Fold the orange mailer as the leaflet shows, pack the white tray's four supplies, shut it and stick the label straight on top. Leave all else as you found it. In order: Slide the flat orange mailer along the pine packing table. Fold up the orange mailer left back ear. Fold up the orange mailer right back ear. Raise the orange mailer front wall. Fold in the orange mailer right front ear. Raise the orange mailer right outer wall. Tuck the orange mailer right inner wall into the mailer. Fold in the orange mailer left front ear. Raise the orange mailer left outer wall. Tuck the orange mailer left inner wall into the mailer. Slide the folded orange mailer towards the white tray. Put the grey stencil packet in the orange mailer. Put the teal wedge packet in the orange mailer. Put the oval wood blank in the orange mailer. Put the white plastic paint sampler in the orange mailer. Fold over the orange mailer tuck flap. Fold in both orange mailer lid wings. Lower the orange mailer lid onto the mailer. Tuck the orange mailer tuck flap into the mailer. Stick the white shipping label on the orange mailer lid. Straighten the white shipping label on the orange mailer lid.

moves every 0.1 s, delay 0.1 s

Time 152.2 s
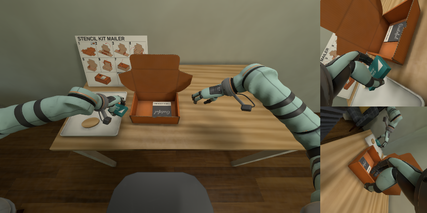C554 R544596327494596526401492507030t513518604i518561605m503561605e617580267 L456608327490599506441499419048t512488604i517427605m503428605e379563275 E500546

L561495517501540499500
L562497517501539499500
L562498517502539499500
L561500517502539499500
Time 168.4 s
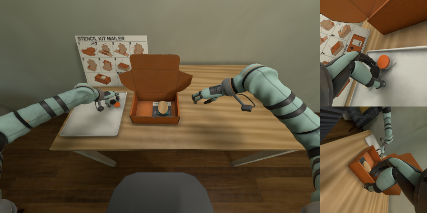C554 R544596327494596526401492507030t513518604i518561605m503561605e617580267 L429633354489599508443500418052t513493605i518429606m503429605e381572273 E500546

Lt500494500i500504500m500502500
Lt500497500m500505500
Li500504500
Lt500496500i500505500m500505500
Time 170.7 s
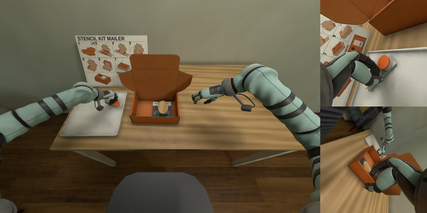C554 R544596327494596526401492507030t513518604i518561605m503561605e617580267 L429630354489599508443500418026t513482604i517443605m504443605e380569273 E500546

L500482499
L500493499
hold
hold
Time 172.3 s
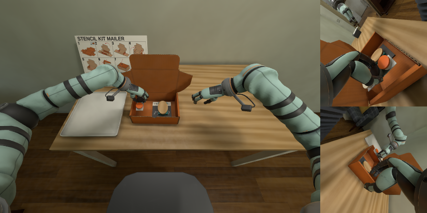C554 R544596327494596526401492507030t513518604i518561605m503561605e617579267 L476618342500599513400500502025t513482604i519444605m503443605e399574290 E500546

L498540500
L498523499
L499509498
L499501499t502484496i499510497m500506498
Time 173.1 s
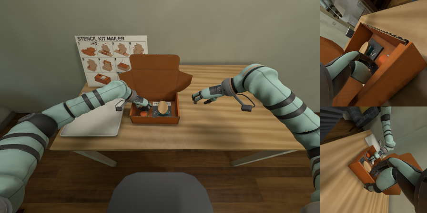C554 R544596327494596526401492507030t513518604i518561605m503561605e617580267 L477633342500599514400500503026t513482604i518444605m503443605e402580289 E500546

hold
L498498499
hold
hold
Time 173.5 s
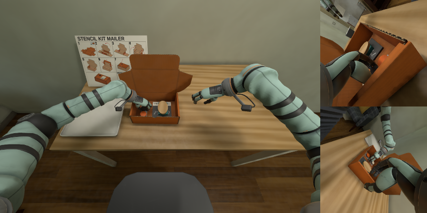C554 R544596327494596526401492507030t513518604i518561605m503561605e617580267 L476633342500599514400500503026t513482605i518444605m503443605e402580288 E500546

L500499499
hold
R498495504497504505500t500497500i500503500m500503500 Lt500493499i499504499m500502499
R496490513491511514500e492509503 Lt501500500i500500501m500501500
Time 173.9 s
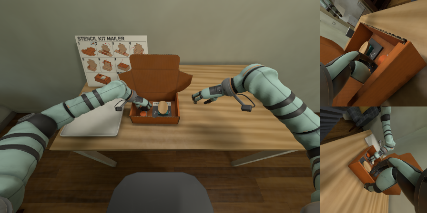C554 R544596328492597524401489509031t513518604i518561605m503561605e617580267 L476633342500599514400500503026t513482605i518444605m503443605e402580288 E500546

R495487519487515521500e490512504 Lt500501500i500499500m500499500
R494487521485516523500e490512504 Lt500502500i500498500m500498500
R494487520485516522500e489512505 Lt500502500m500497500
R493486520486517522500 Lt500502500i500497500m500497500
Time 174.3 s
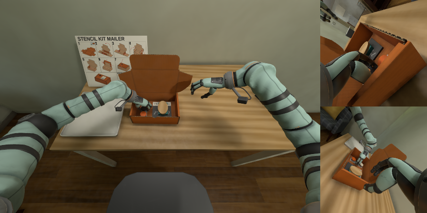C554 R541591336464593508415464537036t513515604i518564605m503564605e613585269 L476634342500599514400500503031t514485605i518441606m503441605e402581288 E500546

R492486519486517522500 L499498498t500507500i500489500m500491500
R491486519486516522500 L499498497501500500500t499512500i500485500m500486500
R490485519486516522500 L500498497502500501500t499509500
R490485519486517522500 L500498497
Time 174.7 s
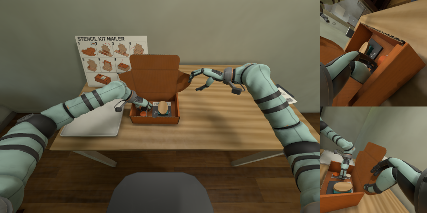C554 R536584345436577501442451565036t513515604i518564605m503564605e608589270 L476633342500599515400499503053t513494605i518428606m503429605e401580288 E500546

R490485518486517523500 L499497496501500501500m501497500
R489485518486517523500 L499497496502500501500
R488484519486517522500 L500502497
R488483519486517522500 L500512498
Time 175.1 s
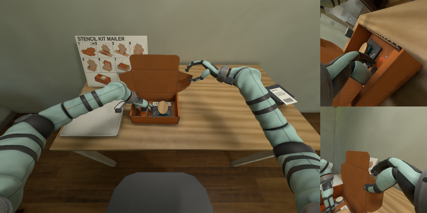C554 R531577354414551506478455587036t513515604i518564605m503564605e604593271 L476634341498599517400498503057t512495605i518426606m504426605e400580288 E500546

R490486513489513518500 L500513499
R495493506 L498513499i500499500
R498498503499502502500
R500500502 L499512501
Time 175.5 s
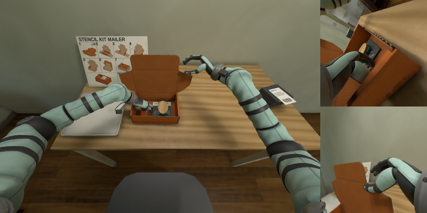C554 R528574359408538512496462592036t513515604i518564605m503564605e601595274 L476634342501598517400501503056t512496605i516427605m504426605e401582288 E500546

hold
Li502498501
Lt500498500i503497501
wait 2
R499500502 Li503497501
hold
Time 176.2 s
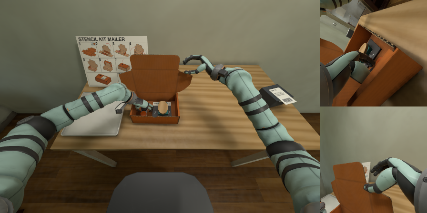C554 R528574359408538512496461592036t513515604i518564605m503564605e601595274 L477634342501599517400501502056t513496605i517427605m504426605e401582288 E500546

R500499502 Lt500498500
Li503496501
hold
R498499500 Lt499498500
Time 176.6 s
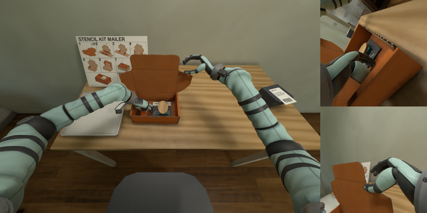C554 R528574360408538512496461592036t513515604i518564605m503564605e601595274 L476634342501599517400501502056t513496604i517427605m504426605e401582288 E500546

R489499501
R478500502502500500500 Lt499498500
R473500502510496499500
R475500501519492497500 Li503495501
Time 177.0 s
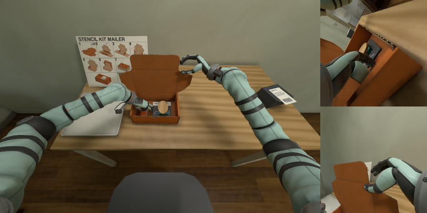C554 R521574360408538512495458591036t513515604i518564605m503564605e596597277 L476634342502599517400501502056t513495604i517427605m504426605e401582288 E500546

R485501502524490497500e471516504
R495501502526490497500
R499501502527490497500 Lt499500500
R499500502528490496500 Lt500501500i504495500
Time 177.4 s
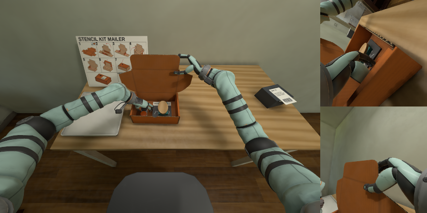C554 R516574360408538512480430568036t513515604i518564605m503564605e584603278 L477634342502599517400502503055t512494604i517427606m504426605e401582288 E500546

R498499497534494494500 Li504495499
R497499491541499492500
R498501488544501490500
R498504487543500487500 Li503495500
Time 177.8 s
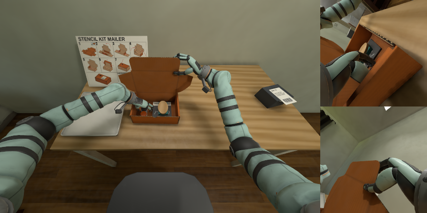C554 R515574358411537527468407520037t515515604i517564605m503564605e574606278 L476634342502599517400501502056t512495604i518427605m504426605e401582288 E500546

R498508488542498484500t495501500
R498511490541495482500t492500501
R499515494538493481500t491498501i501498501
R499518496532491482500t491496501 Lt501501500
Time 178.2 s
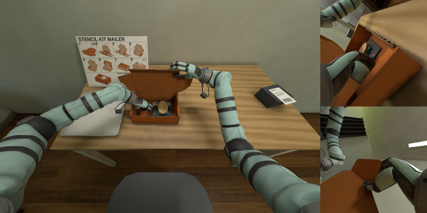C554 R515578353417533545449423462032t517520604i517565605m503564605e573605280 L476634342501598517400501502056t512495604i518427605m504426605e401582288 E500546

R499522498522493486500t491493500 Li503494501
R499525500513496491500t492491500i502496500
R499526504506498495500t494489500
R499524506501499497500t497490500i503495499 L499512500500500504500t501500500i503494500
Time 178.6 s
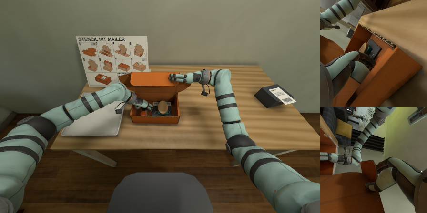C554 R515586352418532548443447438034t509518604i517566606m503564605e573604281 L476634342502598517400501502056t513495604i518427606m504426605e401582288 E500546

R500515505t499492500
R502503502t501495500i502494499
R504486496494503502500t502497500 L500512499
R507472491486506506500t504504500i499496499m500499499
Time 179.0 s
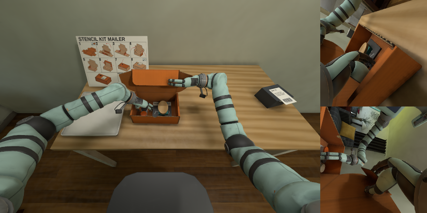C554 R515590353418533547443446438041t508510604i519564605m503564605e573605280 L476634342502598517400501502056t513495604i518426605m504426605e401582288 E500546

R511469494475509513500t504511499i498496499m500497499
R516473500465512519500
R526481503466511518500t502508499
R532488503474507514500t501497501i500503501m500502501
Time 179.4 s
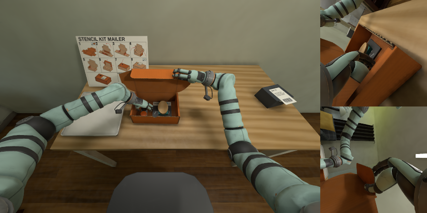C554 R521578351418534545451417474029t512519603i518560604m503561604e577609273 L476634342502598517400501502056t513495604i518426605m504426605e401582288 E500546

R522494502485503508500
R508497501 Lt500501500
R501499501
hold
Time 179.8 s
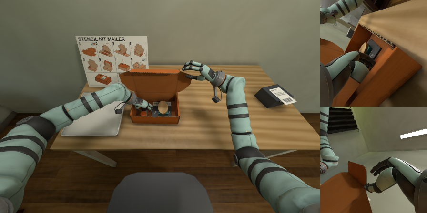C554 R528575351416535542459409492035t513515605i518563605m503563605e580609271 L476634342502598517400501502056t513495604i518426605m504426605e401582288 E500546

R501500501500500499500 L500509499500500502500
R505499502505496491500 L499495500497502495500
R508497503510492483500 L499477500495503489500i502495500
R509495502512491479500 L499460496500502491500i499502500
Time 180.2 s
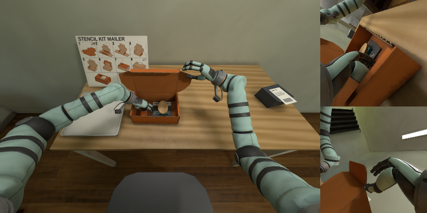C554 R529575351418540541451414486036t513515605i518564606m503564605e584604275 L476632341508599514400508504059t513496604i520422605m504426605e399581286 E500546

R508494500513491478500 L499454490505501498500i498504500
R508494499513490479500 L500453488508500502500i498504500
R509495500512490479500 L501457489507500502500t500499500i499503500
R509496502512491478500 L501474493504500501500
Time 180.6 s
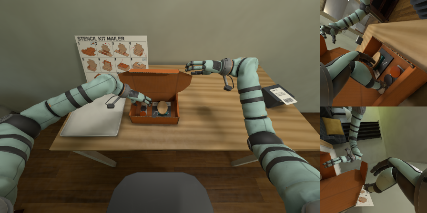C554 R533574352428557539431439462036t513515605i518564606m503564605e592592283 L476612338511597522401510505057t513496604i518425605m504426605e392572285 E500546

R508497503511491480500 L500491498
R505498501507494488500
hold
R500499498500500499500
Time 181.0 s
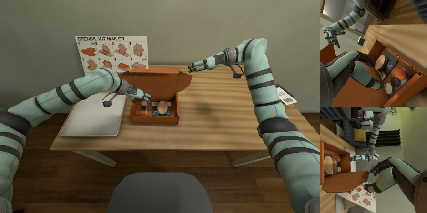C554 R536574353438567540424462448036t513515605i518564606m503564605e595584287 L476608337511597524401510505056t513495604i518426605m504426605e391571285 E500546

hold
hold
hold
R499499498
R499499497 L501500499
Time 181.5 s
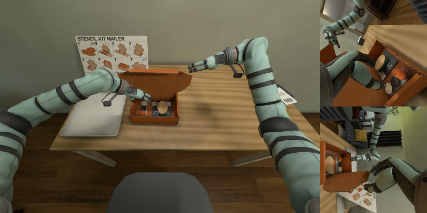C554 R536574353439568540424462448036t513515605i518564606m503564605e595584287 L476608337511597524401510506056t513495604i518426605m504426605e391571285 E500546

hold
L500499499
hold
hold
R500502503505497492500 L483477503507511500500t500495500i500505500m500506500
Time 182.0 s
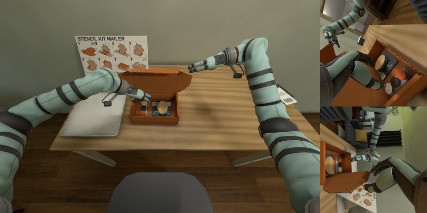C554 R536574352439568540424462448036t513515605i518564606m503564605e595584287 L476609337511597524401510506056t513495604i518426605m504426605e392571285 E500546

R501505507510493484500 L465455507513522500500i500510500m500510500
R501505508511491481500 L458447509515525500500t500495500i500505500m500505500
R501505508511491481500 L458447510515526500500t500495500i500505500m500505500
R502505508511492481500 L459451516515526500500t500495500i500503500m500503500
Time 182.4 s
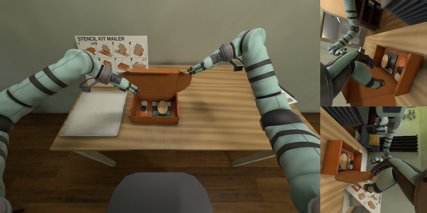C554 R537577356452576545425491435036t513515605i518564606m503564605e594576292 L460588341522590538409505541044t513490604i518433605m504433606e385561282 E500546

R503505507511493482500 L463458525515526500500
R502503504507496489500 L475480541516526500500
L488501552515524501500t500490499i499507499m500504499
L497507535509514501500t500499500i500502500m500501500
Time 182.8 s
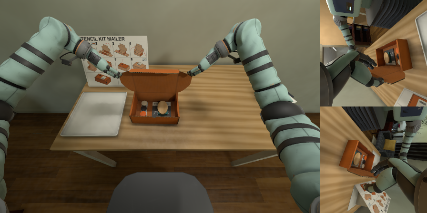C554 R538579359462578550430511430036t513515605i518564606m503564605e592572295 L449578359540580546432492573035t513485604i518437605m504437605e394557292 E500546

Li500499500m500499500
R500497497500500500500 L500498499502500501500m500498500
hold
hold
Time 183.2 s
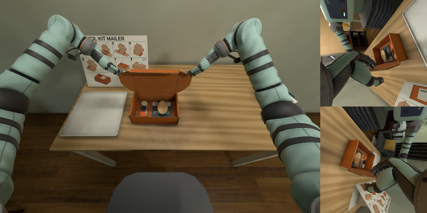C554 R538579359462578550430511430036t513515605i518564606m503564605e592572295 L449579362541578547434490575036t513485604i518437605m504436605e396557293 E500546

hold
hold
hold
L501497498
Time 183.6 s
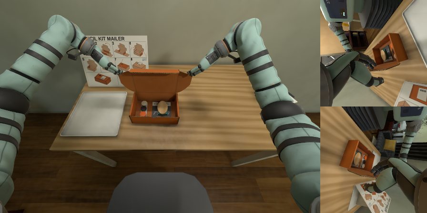C554 R538579359462578550430511430036t513515605i518564606m503564605e592572294 L449579362541579547434490575036t513485604i518436605m504436605e396557293 E500546

R501498498
hold
hold
hold
R495507498t500506500i500494500m500495500 L504507497t500494500i500505500m500505500
